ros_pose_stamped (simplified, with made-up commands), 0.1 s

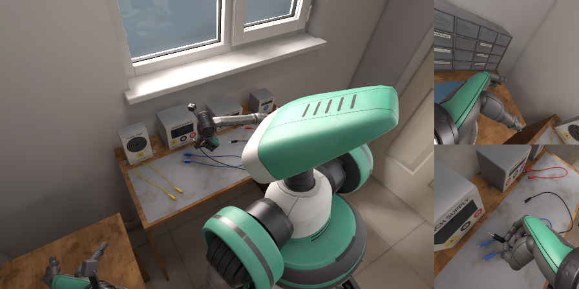R 554 -56 831, 29 39 -87, 1 -91 -41, 0, tips 17 37 106, 19 52 108, 6 45 63, -10 42 56, -22 42 51. L 346 484 1005, 80 -38 -46, -41 -91 5, 96, tips 15 12 123, 21 -106 124, 4 -106 125, -13 -107 122, -28 -104 102. Base. Camera -48 397 1648, 51 -47 -73, -67 -75 2
right_pose: {position: {x: 0.5536, y: -0.0559, z: 0.8310}, orientation: {x: -0.967, y: 0.026, z: -0.144, w: 0.208}}
right_gripper: {position: 0.0000}
right_thumb: {thumb_x: 0.0173, thumb_y: 0.0371, thumb_z: 0.1063}
right_index: {index_x: 0.0190, index_y: 0.0524, index_z: 0.1081}
right_middle: {middle_x: 0.0064, middle_y: 0.0448, middle_z: 0.0627}
right_ring: {ring_x: -0.0100, ring_y: 0.0425, ring_z: 0.0561}
right_little: {little_x: -0.0220, little_y: 0.0416, little_z: 0.0510}
left_pose: {position: {x: 0.3457, y: 0.4841, z: 1.0053}, orientation: {x: 0.838, y: -0.165, z: 0.504, w: 0.129}}
left_gripper: {position: 0.0960}
left_thumb: {thumb_x: 0.0150, thumb_y: 0.0120, thumb_z: 0.1231}
left_index: {index_x: 0.0211, index_y: -0.1056, index_z: 0.1242}
left_middle: {middle_x: 0.0040, middle_y: -0.1062, middle_z: 0.1253}
left_ring: {ring_x: -0.0126, ring_y: -0.1069, ring_z: 0.1215}
left_little: {little_x: -0.0281, little_y: -0.1044, little_z: 0.1022}
base: {forward: 0.0000, left: 0.0000, turn_left: 0.000}

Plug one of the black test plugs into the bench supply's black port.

right_pose: {position: {x: 0.5655, y: -0.0333, z: 0.8225}, orientation: {x: -0.961, y: 0.092, z: -0.138, w: 0.220}}
right_thumb: {thumb_x: 0.0184, thumb_y: 0.0463, thumb_z: 0.1011}
right_index: {index_x: 0.0206, index_y: 0.0443, index_z: 0.1032}
right_middle: {middle_x: 0.0064, middle_y: 0.0449, middle_z: 0.0631}
right_ring: {ring_x: -0.0101, ring_y: 0.0427, ring_z: 0.0559}
right_little: {little_x: -0.0215, little_y: 0.0417, little_z: 0.0513}
left_pose: {position: {x: 0.3456, y: 0.4839, z: 1.0052}, orientation: {x: 0.838, y: -0.166, z: 0.504, w: 0.130}}
base: {forward: -0.0001, left: 0.0001, turn_left: 0.001}
